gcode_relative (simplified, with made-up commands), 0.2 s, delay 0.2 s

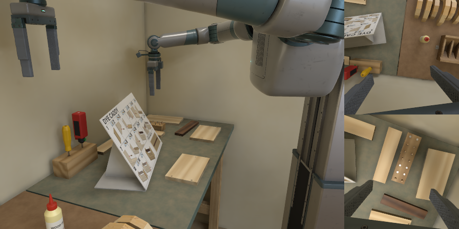R 522 -618 238, -1 -5 -100, -11 -99 5, 128. L 737 90 442, 0 0 -100, 0 100 0, 128. Base. Camera 318 790 538, 7 -95 -30, -100 -8 0

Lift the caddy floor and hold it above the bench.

T1 G91 G1 X-16.1 Y-43.6 Z-32.3 A-0.3 B-0.1 C-0.5 S128.0
